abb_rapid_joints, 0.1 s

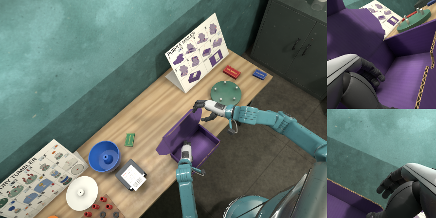R joints 63 21 -35 112 23 -76 52, 616 -68 1098, 44 41 -80, 87 0 48, 41, tips 15 19 124, 21 75 125, 4 75 125. L joints 46 19 -41 88 46 -52 0, 583 36 827, 10 -28 -96, -76 60 -25, 60, tips 18 -9 124, 21 -83 126, 4 -84 126. Torso joints 262. Base. Camera 327 288 2067, 39 -24 -89, -69 -71 -11
T_ROB_R: MoveAbsJ [63.2,20.9,-34.8,111.9,23.1,-76.0,51.6], vmax, fine, tool0;
T_ROB_R: g_MoveTo 40.8;
T_ROB_R: Set_thumb [14.7,19.0,124.4];
T_ROB_R: Set_index [20.8,74.9,125.4];
T_ROB_R: Set_middle [4.0,74.7,125.2];
T_ROB_L: MoveAbsJ [45.6,19.4,-40.9,88.0,46.5,-52.4,-0.1], vmax, fine, tool0;
T_ROB_L: g_MoveTo 59.7;
T_ROB_L: Set_thumb [18.2,-8.8,124.5];
T_ROB_L: Set_index [21.1,-83.4,125.6];
T_ROB_L: Set_middle [4.1,-83.5,125.5];
Set_torso [262.5];
Set_base [0.0,0.0,0.0];

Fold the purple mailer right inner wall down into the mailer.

T_ROB_R: MoveAbsJ [63.1,20.9,-34.9,111.8,23.0,-75.9,51.6], vmax, fine, tool0;
T_ROB_R: g_MoveTo 41.0;
T_ROB_R: Set_thumb [14.8,18.8,124.4];
T_ROB_R: Set_index [21.6,74.4,125.4];
T_ROB_R: Set_middle [4.1,74.6,125.1];
T_ROB_L: MoveAbsJ [38.8,14.5,-37.0,92.6,25.3,-50.3,17.5], vmax, fine, tool0;
T_ROB_L: g_MoveTo 62.4;
T_ROB_L: Set_thumb [19.1,-8.4,124.3];
T_ROB_L: Set_index [21.1,-84.6,125.6];
T_ROB_L: Set_middle [4.1,-84.7,125.6];
Set_base [0.0,0.1,0.0];
